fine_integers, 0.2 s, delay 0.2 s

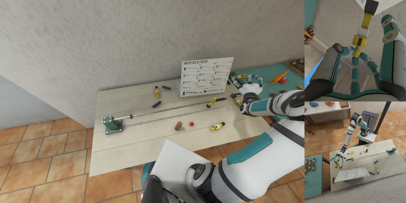R 755 -110 1083, 99 8 8, -8 2 100, 15, tips 0 -15 145, 89 -29 145, 11 14 146, -8 12 145, -89 -28 145. Base. Camera 4 220 1564, 48 26 -84, 48 -88 0
75524,-11025,108310,10982,12139,12887,1491,0,-1459,14517,8898,-2886,14544,1065,1386,14628,-800,1185,14541,-8861,-2848,14539,0,0,0

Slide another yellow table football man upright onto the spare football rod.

73309,-13423,102406,5944,15733,10463,44,200,1044,12716,8886,-2883,14521,-629,-912,12682,430,-347,13310,-8810,-2870,14525,-14,-18,-1
